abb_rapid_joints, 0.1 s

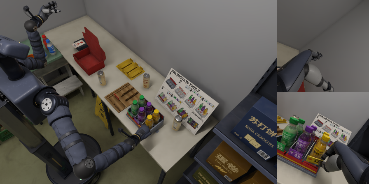R joints -58 65 23 97 46 8 34, 397 -539 99, 44 14 -89, 89 -18 42, 0, tips 15 39 124, 17 52 126, 7 44 67, -10 41 59, -21 40 53. L joints 41 24 9 134 9 -85 103, 547 330 606, 92 -40 5, -40 -92 -1, 96, tips 15 12 123, 21 -106 124, 4 -106 125, -13 -107 122, -28 -104 102. Torso joints 821. Base. Camera -70 -867 1272, 47 38 -80, 62 -78 -1
T_ROB_R: MoveAbsJ [-58.1,64.8,22.7,97.1,45.6,8.2,34.4], vmax, fine, tool0;
T_ROB_R: g_MoveTo 0.0;
T_ROB_R: Set_thumb [14.6,39.2,124.4];
T_ROB_R: Set_index [16.5,51.9,125.7];
T_ROB_R: Set_middle [6.5,44.0,66.6];
T_ROB_R: Set_ring [-9.8,40.9,59.1];
T_ROB_R: Set_little [-21.5,40.3,53.3];
T_ROB_L: MoveAbsJ [40.7,23.9,8.9,134.4,8.5,-85.0,102.8], vmax, fine, tool0;
T_ROB_L: g_MoveTo 96.0;
T_ROB_L: Set_thumb [15.0,12.0,123.1];
T_ROB_L: Set_index [21.1,-105.6,124.2];
T_ROB_L: Set_middle [4.0,-106.2,125.3];
T_ROB_L: Set_ring [-12.6,-106.9,121.5];
T_ROB_L: Set_little [-28.2,-104.4,102.2];
Set_torso [820.8];
Set_base [0.0,0.0,0.0];

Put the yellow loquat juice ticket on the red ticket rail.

T_ROB_R: MoveAbsJ [-54.0,64.1,17.9,94.9,45.0,9.4,33.5], vmax, fine, tool0;
T_ROB_R: Set_thumb [16.0,46.1,122.6];
T_ROB_R: Set_index [17.7,44.4,123.7];
T_ROB_R: Set_middle [6.5,44.0,66.5];
T_ROB_R: Set_ring [-10.0,41.0,59.0];
T_ROB_R: Set_little [-21.1,40.2,53.2];
